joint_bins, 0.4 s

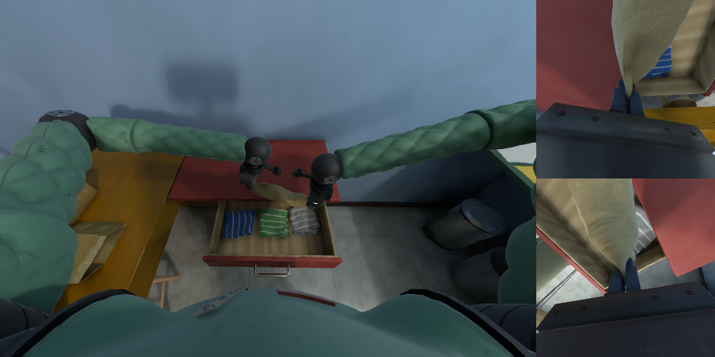R joints 94 49 -121 139 69 -70 24, 469 -165 846, 0 1 -100, 93 -36 0, 4. L joints 79 36 -100 126 68 -94 -19, 560 73 848, 8 19 -98, -93 37 0, 4. Torso joints 682. Base. Head 0 52. Camera 138 -2 1434, 61 0 -79, 0 -100 0

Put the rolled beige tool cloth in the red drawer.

125 122 123 131 121 130 99 10 115 138 128 151 125 120 181 12 128 128 128 128 128 128
